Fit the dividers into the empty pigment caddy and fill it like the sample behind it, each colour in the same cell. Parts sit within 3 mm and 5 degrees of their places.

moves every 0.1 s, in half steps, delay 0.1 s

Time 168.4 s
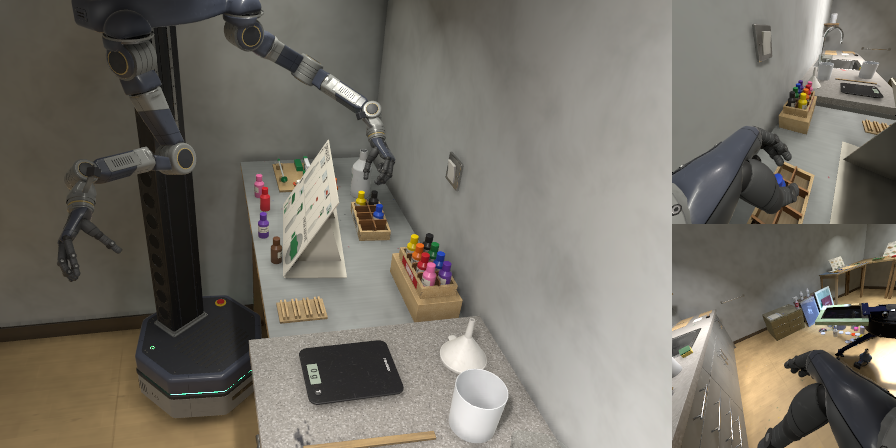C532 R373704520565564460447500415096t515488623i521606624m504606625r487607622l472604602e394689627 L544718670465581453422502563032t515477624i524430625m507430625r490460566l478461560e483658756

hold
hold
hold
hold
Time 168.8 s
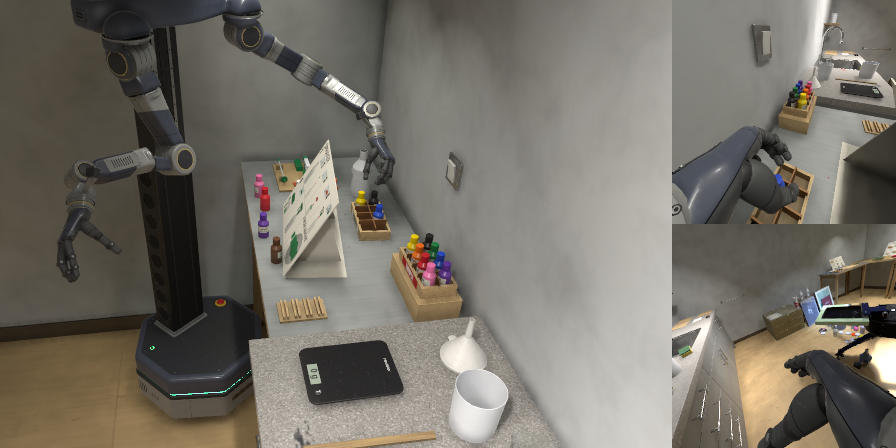C532 R373704521565564460447500415096t515488623i521606624m504606625r487607622l472604602e394689627 L544718670465581453422502563032t515477624i524430625m507430625r490460566l478461560e482658756

hold
R497502497
L494494500500502500500t500504500i500496500m500496500
L486482505497508500500
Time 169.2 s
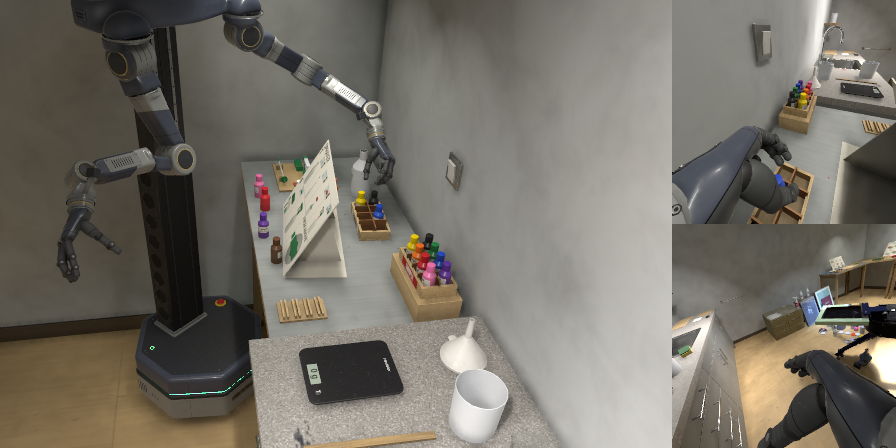C532 R373704520565564460447500415096t515488623i521606624m504606625r487607622l472604602e394689627 L544718670464581453422502563032t515477624i524430625m507430625r490460566l478461560e482658756

L477466510494516500500
L467450513493526498500
L458438513492532497500
L455432513490536498500e500480516
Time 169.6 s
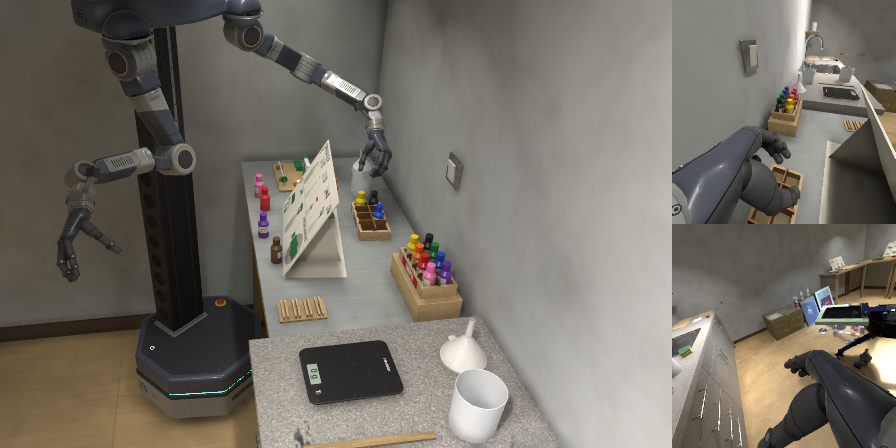C532 R373704521565564460447500415096t515488623i521606624m504606625r487607622l472604602e394689627 L538710672459580456433506574039t515481624i524426625m507426625r490460566l478461560e481657758

L452432513490536501500e508476512
L452432513490536501500e508478509
L454434514490536501500e508480506
L452440515492538499500e508482503
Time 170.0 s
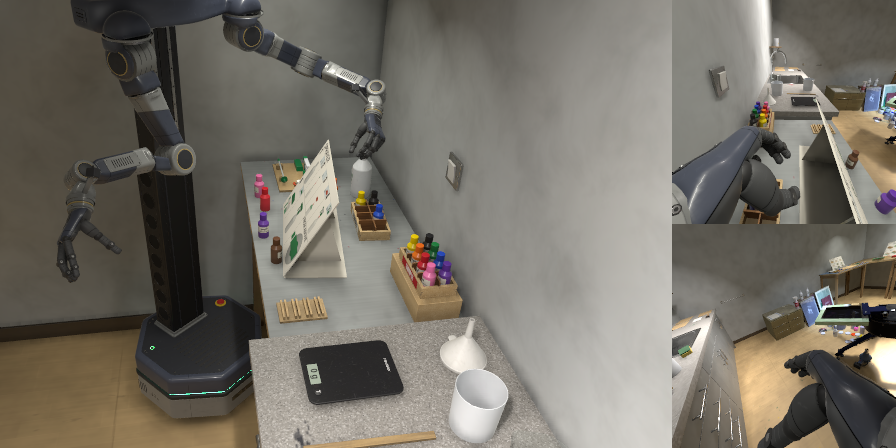C532 R373704521565564460447500415096t515488623i521606624m504606625r487607622l472604602e394689627 L528695675448577463454512588039t515481624i524426625m507426625r490460566l478461560e481652762

L451450517493538498500e510482502
L449460518493538498500e508486501
L446470518493536498500e506490500
L448478519495536497500e506490500
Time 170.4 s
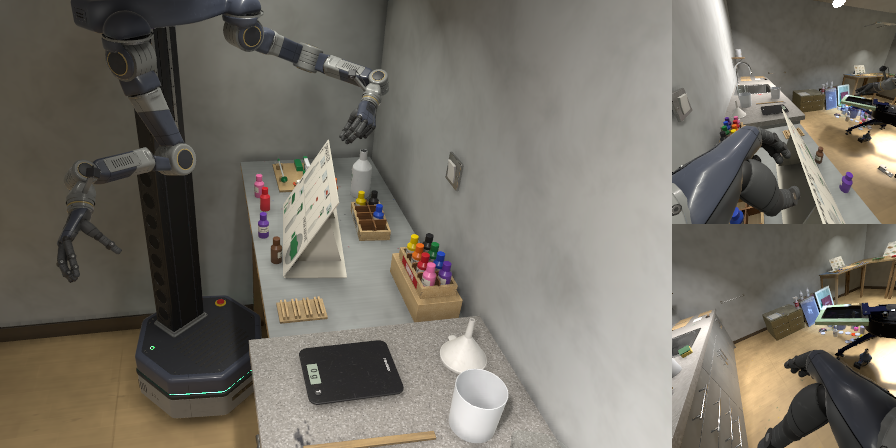C532 R373704521565564460447500415096t515488623i521606624m504606625r487607622l472604602e394689627 L517685679441576474481518596039t515481624i524426625m507426625r490460566l478461560e483649763

L448486522496536495500
L446496523496538495500
L447504525496538495500
L445512525498536494500e500500500
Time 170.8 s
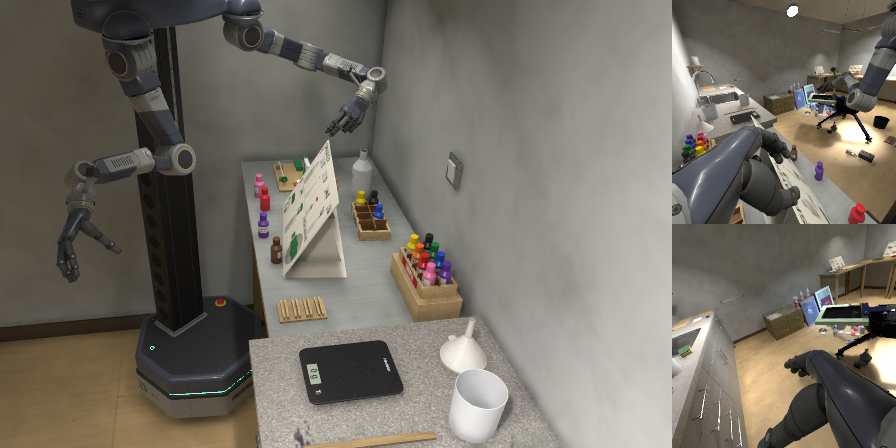C532 R373704521565564460447500415096t515488623i521606624m504606625r487607622l472604602e394689627 L506683685438578488509522597039t515481624i524426625m507426625r490460566l478461560e483648763

L443518526499536493500e498498504
L443522529498536491500e495502504
L444528530498536491500e494506502
L444534530499536493500e493508501
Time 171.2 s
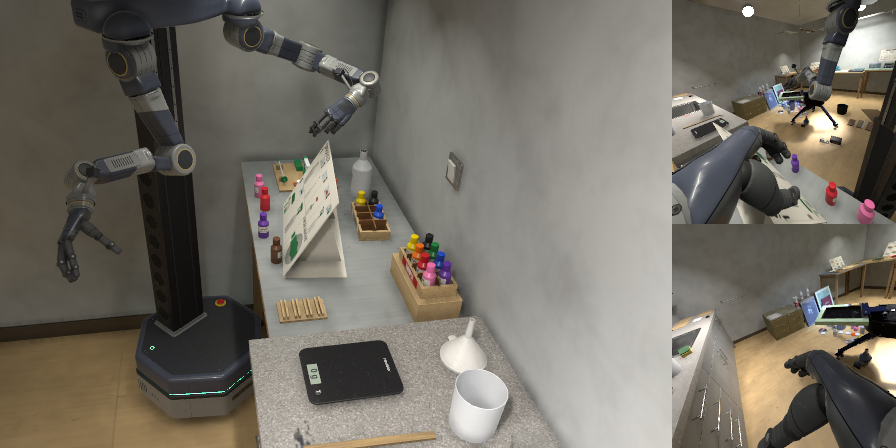C532 R373704521565564460447500415096t515488623i521606624m504606625r487607622l472604602e394689627 L494688691442581503536522591039t515481624i524426625m507426625r490460566l478461560e482648765

L444540530501536492500e491510502
L441544530499536490500e490510504
L441546530499536490500e488510505
L441544530501536492500e489510502
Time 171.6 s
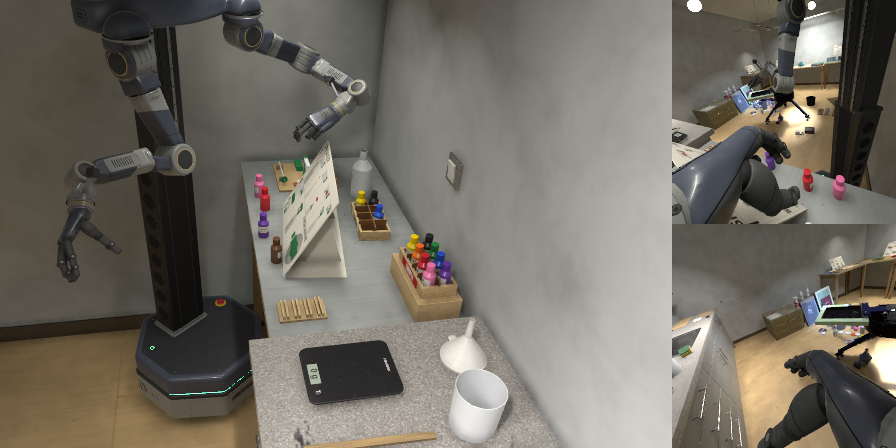C532 R373704521565564460447500415096t515488623i521606624m504606625r487607622l472604602e394689627 L483697698451585518561519577039t515481624i524426625m507426625r490460566l478461560e479650766

L442546527501536492500e490510501
L440548526499536490500e491508502
L440548523499536490500
L439548519499536490500
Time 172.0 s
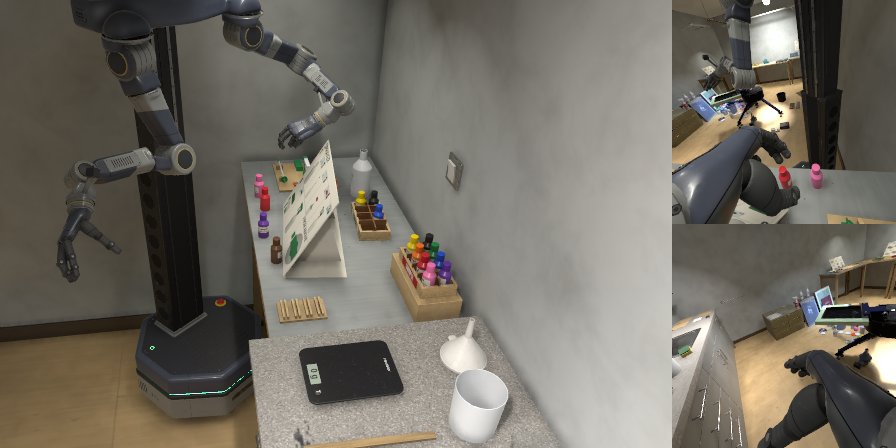C532 R373704521565564460447500415096t515488623i521606624m504606625r487607622l472604602e394689627 L470708705463588530581514558039t515481624i524426625m507426625r490460566l478461560e477652767

L437550513499536490500
L436552506499534490500
L435552499499532490500
L434554486501532489500
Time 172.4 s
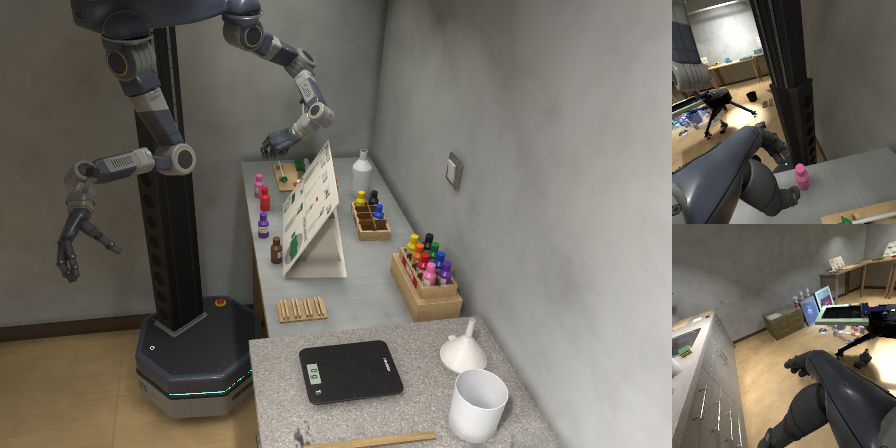C532 R373704521565564460447500415096t515488623i521606624m504606625r487607622l472604602e394689627 L458719707479590537594508534039t515481624i524426625m507426625r490460566l478461560e476656765

L440552478501528489500
L456538480499520490500
L472522487499514493500
L485512495
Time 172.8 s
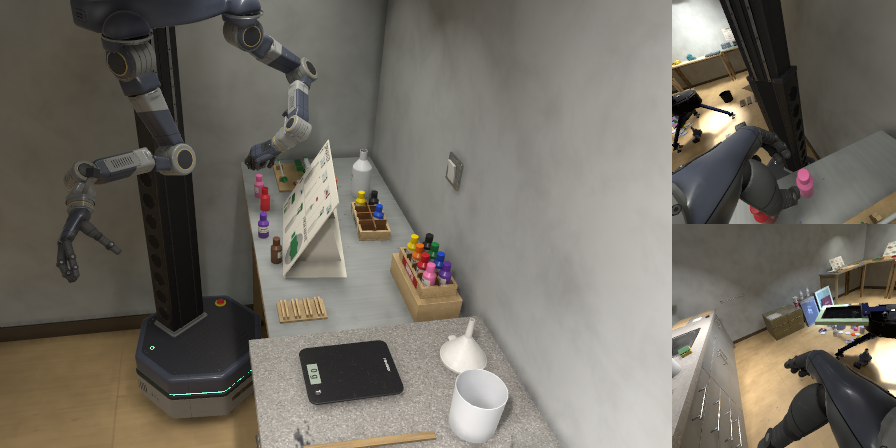C532 R373704520565564460447500415096t515488623i521606624m504606625r487607622l472604602e394689627 L447729703493591540599500516039t515481624i524426625m507426625r490460566l478461560e478662757

L492506499
L496502501
hold
hold
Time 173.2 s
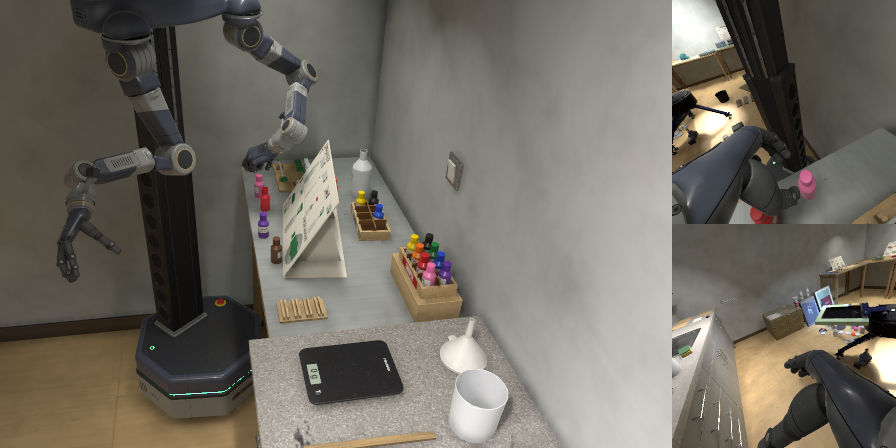C532 R373704521565564460447500415096t515488623i521606624m504606625r487607622l472604602e394689627 L446730703495591540599500514039t515481624i524426625m507426625r490460566l478461560e478663755

hold
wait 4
L498502504
hold
L498500501
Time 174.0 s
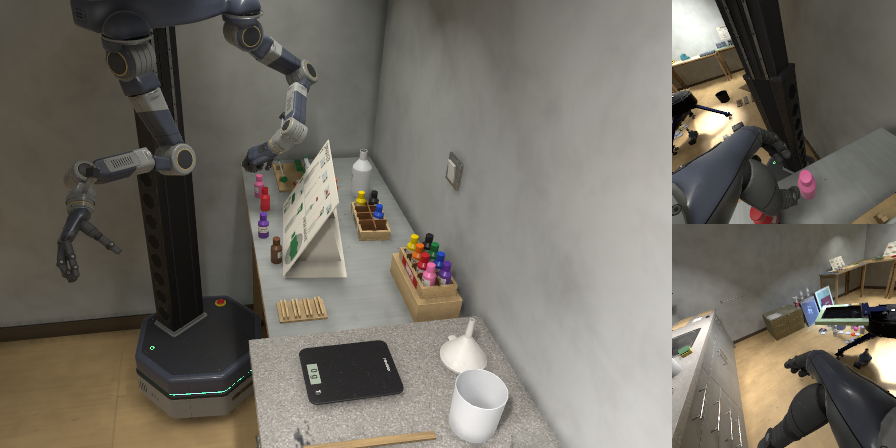C532 R373704521565564460447500415096t515488623i521606624m504606625r487607622l472604602e394689627 L446731703494591540599500514039t515481624i524426625m507426625r490460566l478461560e478663755

hold
Lt500498500i500501500m500501500
L498510507t500496500
L496528517t500492499i499504499m500503499r500500499l501499499
L496540525t500498500i500501500m500501500r501500500l501500500
L494544527500502500500t500494499i500504500m500504500r500500499l500500499
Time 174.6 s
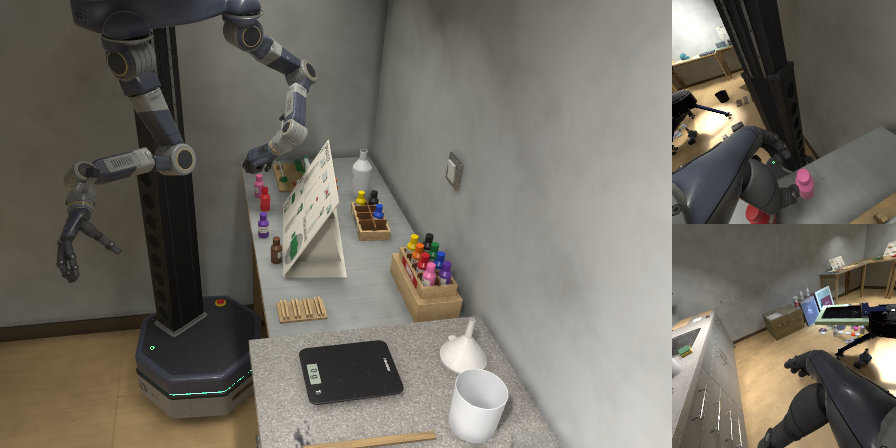C532 R373704520565564460447500415096t515488623i521606624m504606625r487607622l472604602e394689627 L446734705494591540599500514035t515477624i524427625m507427625r490460566l478461559e478663756

L494540524t500502500i500501500m500501500r500500501l500500501
L496534517t500496500i500502500m500502500r499500500l500499500
L498522510t500503500i500499500r500500501l500500501
Li500499500
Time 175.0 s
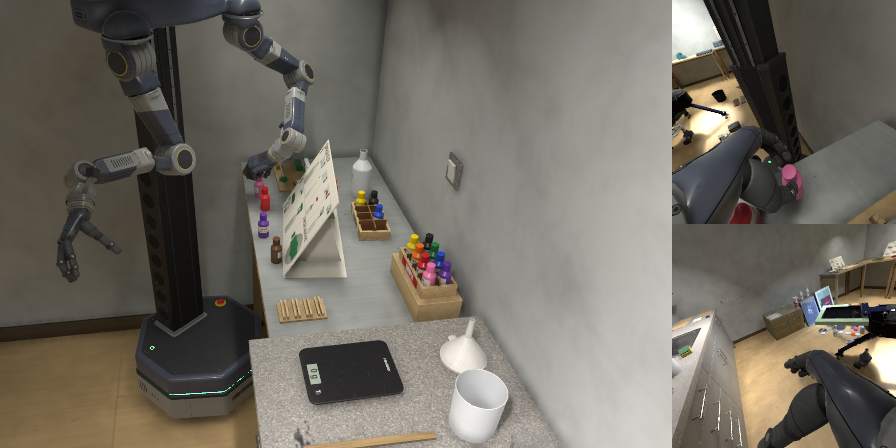C532 R373704521565564460447500415096t515488623i521606624m504606625r487607622l472604602e394689627 L445742709495591541599500513030t515475624i524430625m507430625r490460566l479461559e476664757

L498502501t500503500
L498500501t500501500
Lt500496500i500504500m500504500
hold
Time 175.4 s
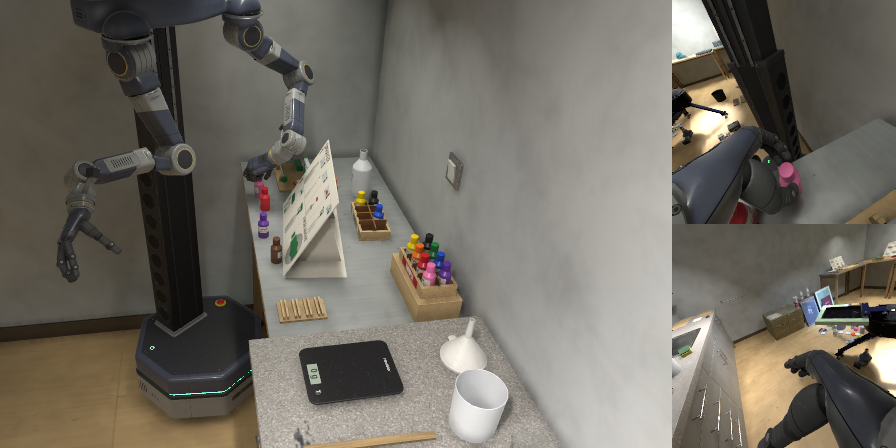C532 R373704521565564460447500415096t515488623i521606624m504606625r487607622l472604602e394689627 L445744710495591541599500513031t515476624i524429625m507430625r490460566l478461560e476664757

Li500504500m500504500
Lt500497500i500504500m500504500
Li500504500m500504500
Lt500497500i500504500m500504500
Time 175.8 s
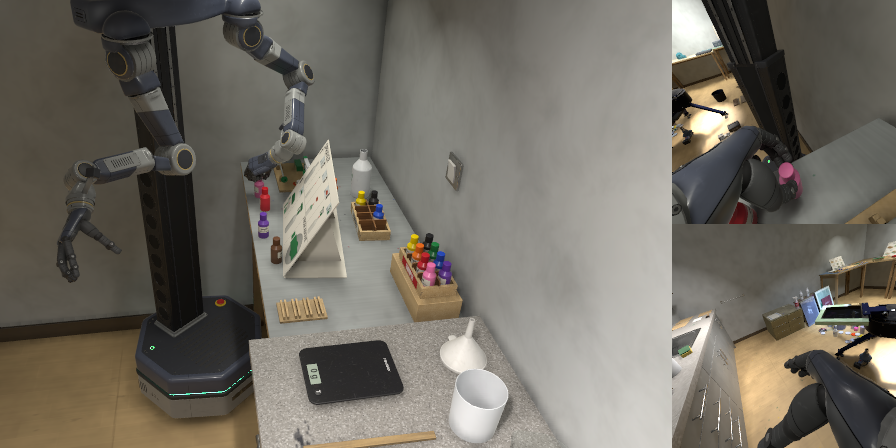C532 R373704521565564460447500415096t515488623i521606624m504606625r487607622l472604602e394689627 L445744710495591541599500513023t515472624i524434625m506435625r490460566l478461560e476664757

Lt500497500i500504500m500502500
Lt500502500i500504500m500499500
Li500504500
Lt500497499i500501499m500502499
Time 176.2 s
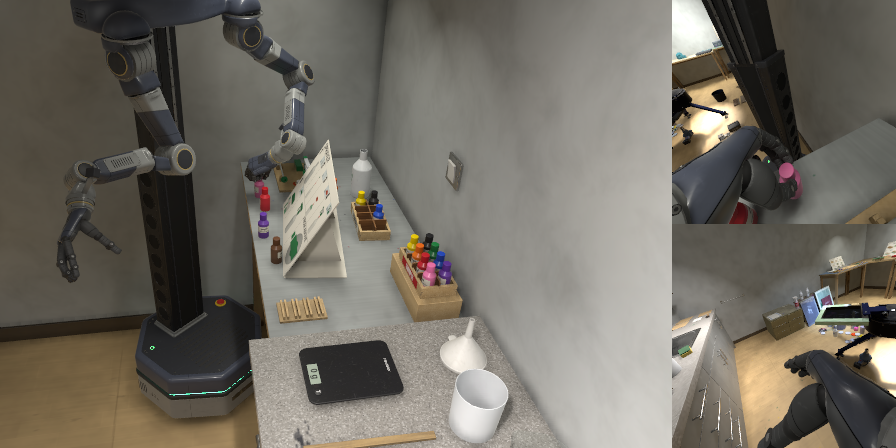C532 R373704521565564460447500415096t515488623i521606624m504606625r487607622l472604602e394689627 L445744710495591541599500513019t515471624i524438625m507437625r490460566l478461560e476664757

Lt500491499i499502499m500505499r500500498l501499498
Lr500500497
Lt500493499i499503499l501500497
Lt500493498i499504499m499504498r500500497l500500497
